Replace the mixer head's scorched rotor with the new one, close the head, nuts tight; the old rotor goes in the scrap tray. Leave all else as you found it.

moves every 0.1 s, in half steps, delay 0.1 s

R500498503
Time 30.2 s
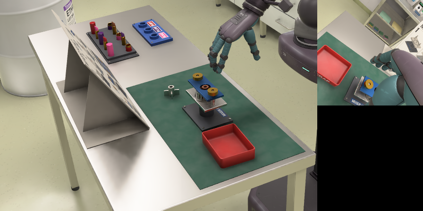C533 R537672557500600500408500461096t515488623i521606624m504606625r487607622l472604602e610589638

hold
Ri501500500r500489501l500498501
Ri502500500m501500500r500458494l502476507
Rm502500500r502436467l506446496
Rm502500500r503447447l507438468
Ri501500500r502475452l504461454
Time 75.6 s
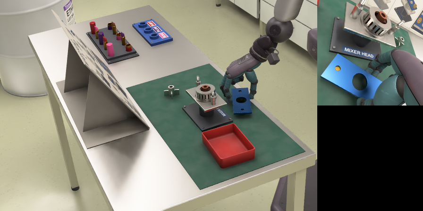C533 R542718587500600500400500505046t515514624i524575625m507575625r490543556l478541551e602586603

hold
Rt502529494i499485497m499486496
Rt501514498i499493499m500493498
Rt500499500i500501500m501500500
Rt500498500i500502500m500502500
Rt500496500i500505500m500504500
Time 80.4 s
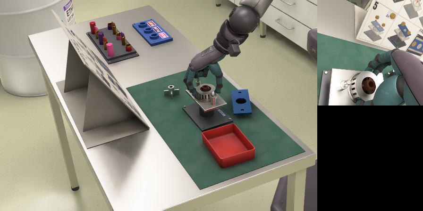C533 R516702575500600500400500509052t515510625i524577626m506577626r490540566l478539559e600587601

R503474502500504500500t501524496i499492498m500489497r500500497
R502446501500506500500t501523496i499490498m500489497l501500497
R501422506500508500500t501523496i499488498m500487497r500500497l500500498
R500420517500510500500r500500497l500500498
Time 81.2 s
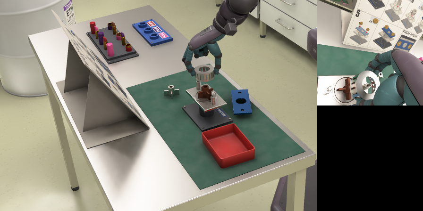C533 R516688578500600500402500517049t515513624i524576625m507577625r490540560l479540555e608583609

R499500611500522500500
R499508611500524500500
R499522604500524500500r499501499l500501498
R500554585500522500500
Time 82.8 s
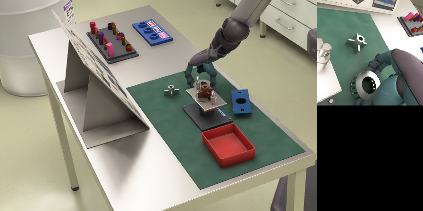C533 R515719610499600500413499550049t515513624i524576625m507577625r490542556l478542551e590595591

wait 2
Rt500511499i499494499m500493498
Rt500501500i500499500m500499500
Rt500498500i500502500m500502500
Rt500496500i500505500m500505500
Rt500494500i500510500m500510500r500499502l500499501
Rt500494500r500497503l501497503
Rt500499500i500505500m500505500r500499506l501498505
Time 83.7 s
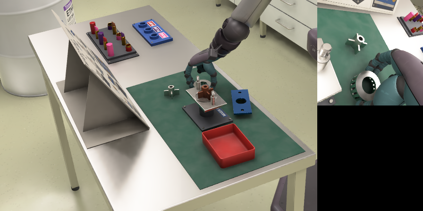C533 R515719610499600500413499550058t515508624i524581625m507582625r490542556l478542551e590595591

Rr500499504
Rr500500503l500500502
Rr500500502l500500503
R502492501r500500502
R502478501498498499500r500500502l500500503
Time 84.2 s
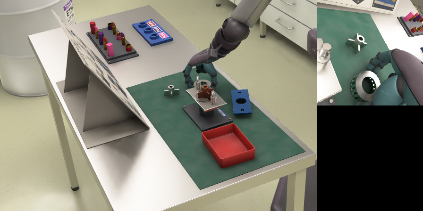C533 R515719610499600500413499550064t515507624i524586625m507587625r490540562l479539556e590595591

R502454501r500500502
R502424504500496500500r500500502
R501402491500494500500r500500502
R502388472500494500500
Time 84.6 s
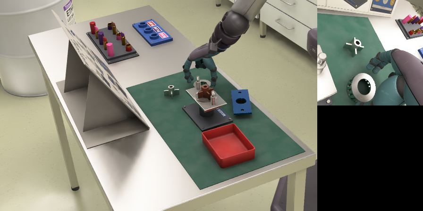C533 R515713610500600500413500549064t515507624i524586625m507587625r490540565l478539559e594590598

R501388438500492500500
R501392403500492500500
R502412377500490500500
R503440366500490500500
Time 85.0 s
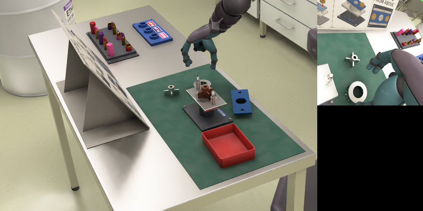C533 R515696603499600500411499546064t515507624i524586625m507587625r490540566l478539559e605584608

R505478377500492500500
R504514403498494499500
R503540436498494499500
R502556470
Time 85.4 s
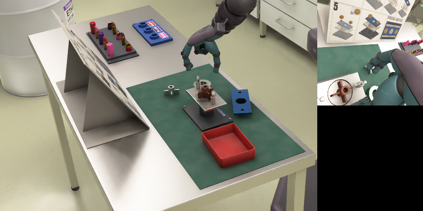C533 R515687579500600500409499541064t515507624i524586625m507587625r490540566l478539559e606584605

R502550489500496500500
R502532501
hold
hold
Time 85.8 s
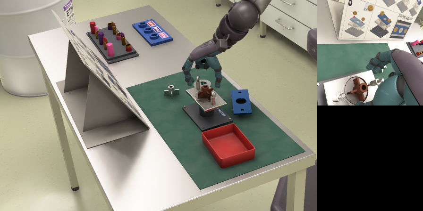C533 R515695575500600500408500539064t515507624i524586625m507587625r490540566l478539559e601587600

hold
R502510504t500505500i500495500m500495500
R502520504
R502528504t500505500i500495500m500495500
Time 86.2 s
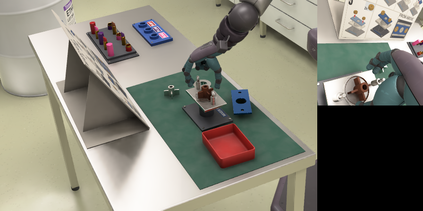C533 R515696575500600500408500538063t515508624i524586625m507586625r490540566l478539559e601587599

R502528501t500504500i500495500m500495500
R502522501t500504500i500495500m500495500
R501516503t500504500i500495500m500495500
Rt500504500i500495500m500495500
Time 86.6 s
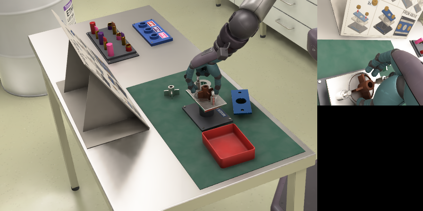C533 R516702575500600500408500538049t515514624i524578625m507578626r490540566l478539559e599589597

R501502503t500504500i500495500m500495500
Rt500504500i500495500m500494500
Rt500504500i500495500m500494500
Rt499504500i500495500m500494500
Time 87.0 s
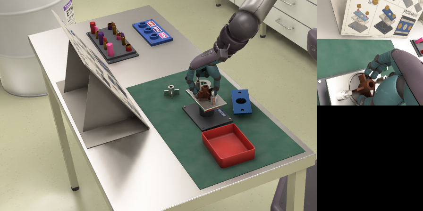C533 R515703575500600500408500538038t516519624i524572625m507572626r490540566l478539559e599589596

Rt499504500i500495500m500494500
Rt500504500i500495500m500494500
Rt500505500i500495500m500494500
Rt500505500i500495500m500494500
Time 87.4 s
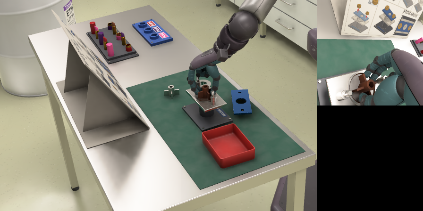C533 R515702575500600500408500538027t515523624i524566625m507564626r490540566l478539559e599589596

Rt500505500i500495500m500497500
Rt500505500i500499500m500500499
Rt500501500i500498500m499498499
Rt501508498i499495498m499493498r500500499
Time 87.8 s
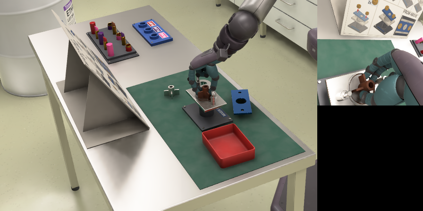C533 R515702575500600500408500539021t515527625i524563626m507563626r490540566l478539559e599589596

R502498501t501515495i498490497m499489496r500500497l501500497
R502488501t502521493i498487496m499487495
R502474501r500500497
R502444501t502521493r500500497l501500498
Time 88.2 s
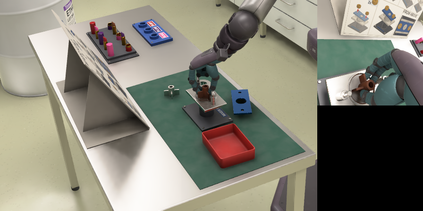C533 R515702575500600500408500539017t515529624i523562625m506561626r490540564l479539557e599589596

R503422499r500500497l500500498
R506420487r500500497l500500498
R510438471r500500497l500500498
R516464445
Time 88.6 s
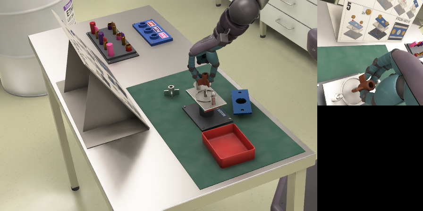C533 R516691575500600500408500538017t515529624i523561626m506560626r490540561l479539555e604586601

R521482420t501521493r500501498l500501498
R525494403
R529500394
R530516392r499501498l500501499
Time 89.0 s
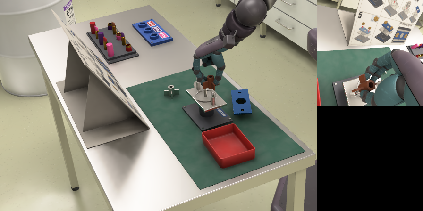C533 R519687560500600500408500539017t514529624i523561626m506560626r490540558l479540552e605586599

R532536391e475532441
R529570394
R526592402r500502499l500501499
R523596421
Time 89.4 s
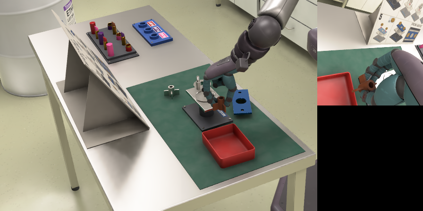C533 R524695541500600500408500539017t514529624i523561625m506560626r490541556l478541551e601591589

R517578444
R510548471
R505520489
hold
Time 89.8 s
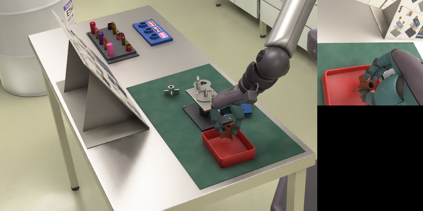C533 R527708531500600500408500538017t514529624i523561625m506560626r490543556l478542551e597599577

hold
R501528503
R501554503
R501564503
R502548501497500501500
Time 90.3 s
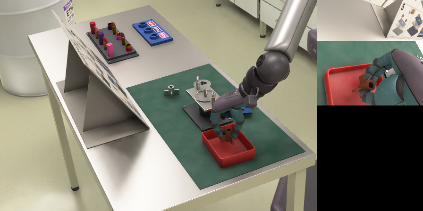C533 R527712531500600500408500539017t514529624i523561625m506560626r490543556l478542551e596602574

R502526501
hold
hold
R501498503
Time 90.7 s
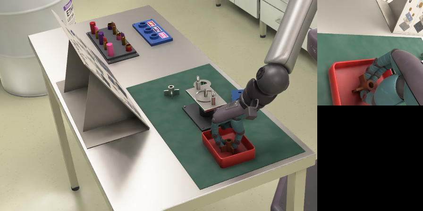C533 R527719531500600499408500539017t514529624i523561625m506560626r490543556l478542551e595605571

hold
Rt501516495i499492497m500491496
Rt500505499i500497499m500497499
Rt500499500i500501500m500501500
Rt500497500i500504500m499503500
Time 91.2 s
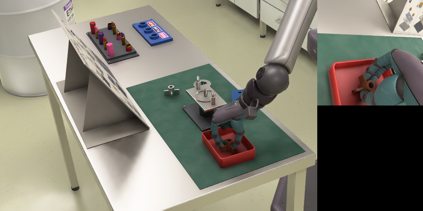C533 R527718531500600499408500539018t514528624i523561625m507560626r490543556l478542551e595605571

Rt500496500i500506500m499505500
Rt500484500i500519500m499520499r500498504l500498504
Rt501486500m500519499r500499504l500499503
Rt501492500i500511500m501513500r500498507l501498506
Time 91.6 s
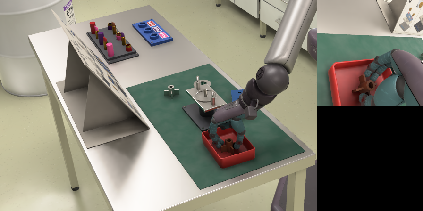C533 R527718531500600499408500539040t514518625i523573626m506573626r490542558l478541552e595605571

Rm501503500
Rr500500504l500500503
Rm500499500r500500502l500500502
Rr500500502l500500502
R501496503l501499502
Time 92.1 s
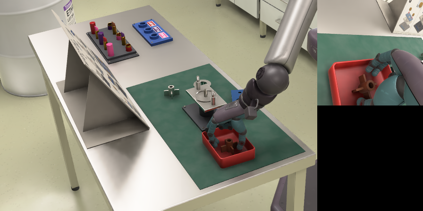C533 R527718531500600499408500539051t515514624i523580626m507580625r490541564l478540558e595605571

R501484503500502500500r500500502
R500466507500504500500
R492436522500506500500
R481408545500506500500
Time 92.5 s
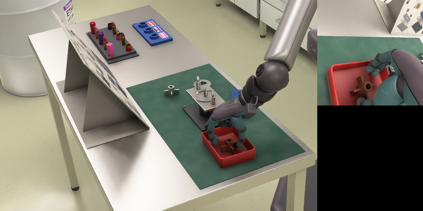C533 R527715531500600499408500540051t515514624i523580626m506580625r490541566l479539559e595604572

R464388577500508500500
R452384605500512500500
R444396624500514500500e509452586
R442418630500516500500e503464577
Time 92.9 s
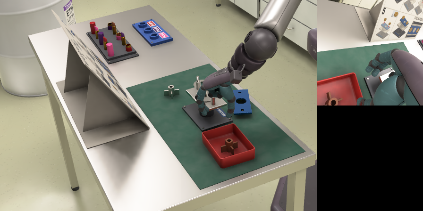C533 R520697544500600499411500545051t515514624i523580626m506580625r490541566l479539559e598595583

R441450632500518500500
R439476631500520500500
R439494631501520498500
R439498631500520500500
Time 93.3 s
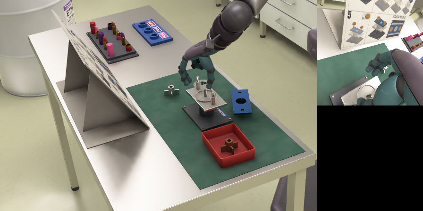C533 R510689567500600499416500554051t515514624i523580626m506580625r490541566l479539559e598590595

R439500631502520501500
R441504632502518501500
R440524629500516500500
R443552626500514500500
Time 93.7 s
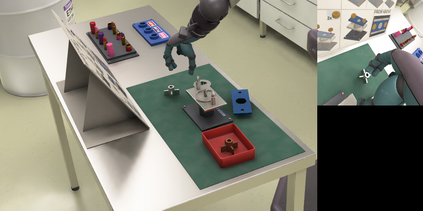C533 R499689589500600500423500564051t515514624i523580626m506580625r490541566l479539559e594590600

R452584605500512500500
R464602580502508501500
R481598545499506502500e441544486
R494580520499506502500e455536484
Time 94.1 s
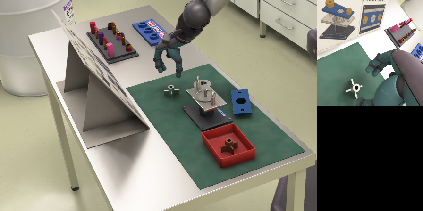C533 R491703606501600500427501568051t515514624i523580626m506580625r490541566l479539559e583596601

R501546506
hold
R502504501
hold
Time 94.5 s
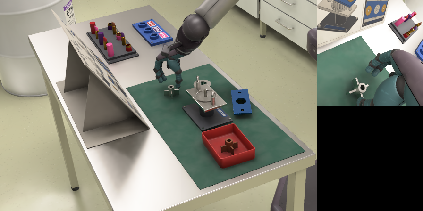C533 R490712607500600499429501570051t515514624i523580626m506580625r490541566l479539559e578601599

hold
R500512500t500505500i500495500m500495500
R500526500502498501500
R503536499t500505500i500495500m500495500
R503534499t500504500i500494500m500495500
